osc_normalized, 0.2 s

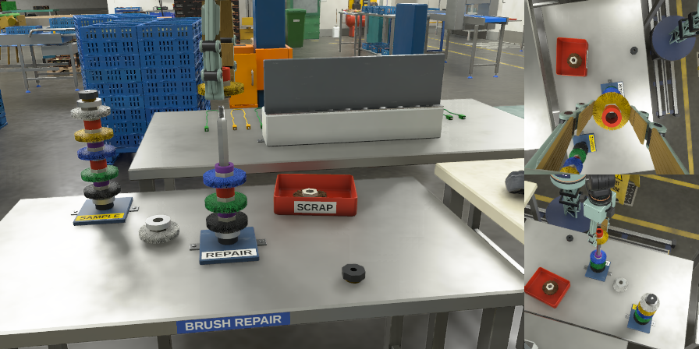R 778 440 349, 0 1 -100, -96 28 1, 83. Camera -149 469 505, 93 -10 -35, -12 -99 -2

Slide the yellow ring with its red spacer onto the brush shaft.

[0.001, -0.001, 0.000, 0.000, 0.000, 0.000, 0.16]
